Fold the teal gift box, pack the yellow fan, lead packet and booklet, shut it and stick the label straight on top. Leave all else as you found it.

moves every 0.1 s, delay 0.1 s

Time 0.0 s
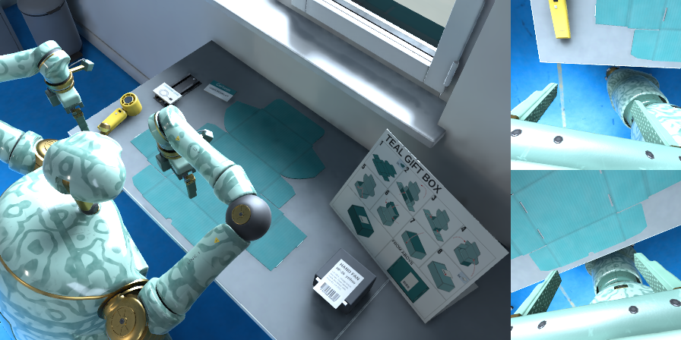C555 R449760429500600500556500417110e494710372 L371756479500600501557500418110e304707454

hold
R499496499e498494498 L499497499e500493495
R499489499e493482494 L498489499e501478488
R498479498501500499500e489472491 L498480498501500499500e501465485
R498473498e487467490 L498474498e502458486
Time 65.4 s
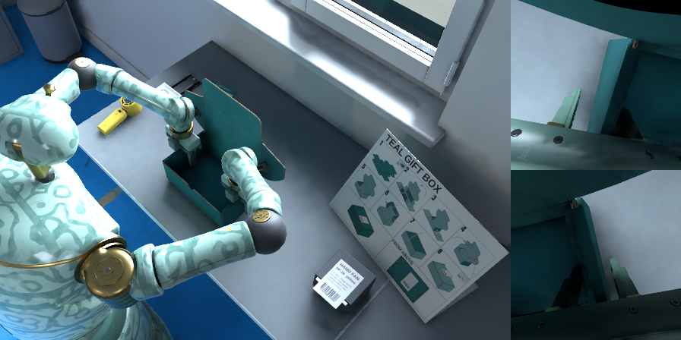C555 R488807436500600500571500429042e502724372 L443807482500600500570500429045e376739504

hold
hold
hold
R500501497500500500473
R501502495500500500463
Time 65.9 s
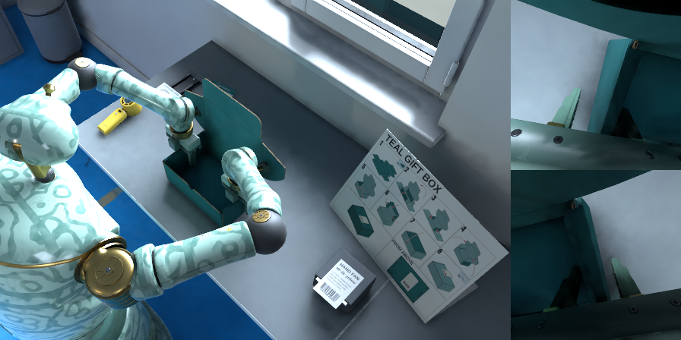C555 R488807436500600500571500429045e502724372 L443807482500600500570500429045e376739504

R501502495
R500502498
hold
hold
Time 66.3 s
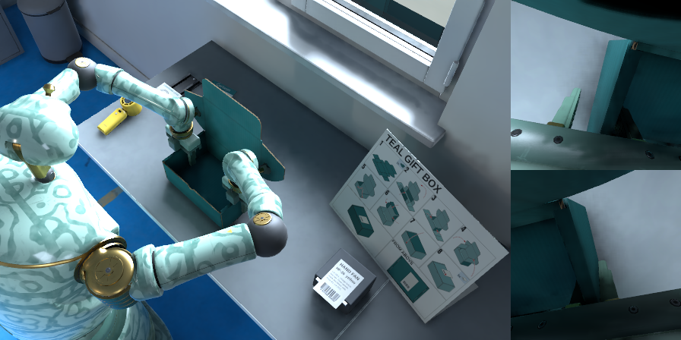C555 R488808435500600500571500429010e502724370 L443807482500600500570500429045e376739504

R500502500499500500497
hold
hold
hold
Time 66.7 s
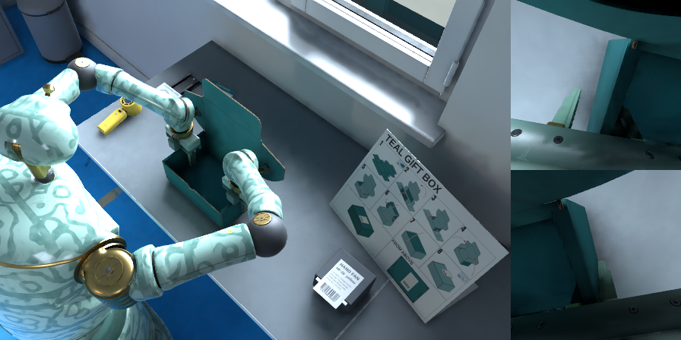C555 R488808435500600500570500429009e502724370 L443807482500600500570500429045e376739504

hold
hold
R498504500
R497506500
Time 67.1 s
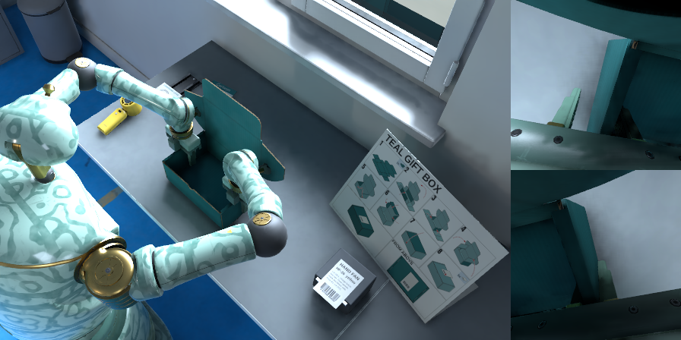C555 R488808435500600500571500429009e502724370 L443807482500600500570500429045e376739504

R497509500
R497512500
R498512500499500500503
R498513499499500500497
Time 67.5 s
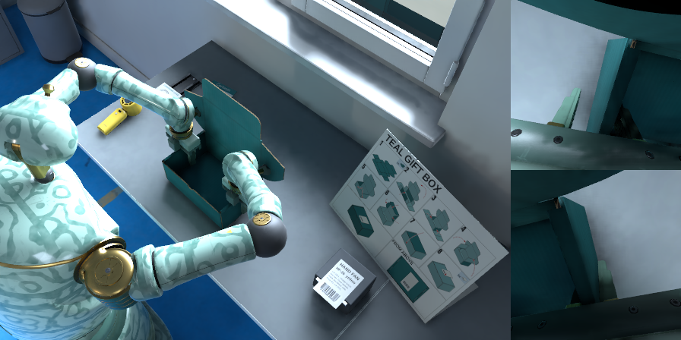C555 R488809435500600500570500429010e502725371 L443807482500600500570500429045e376739504

R498512499499500500497
R498511499
R499511498498500499500
R501510497496500498506e498500509
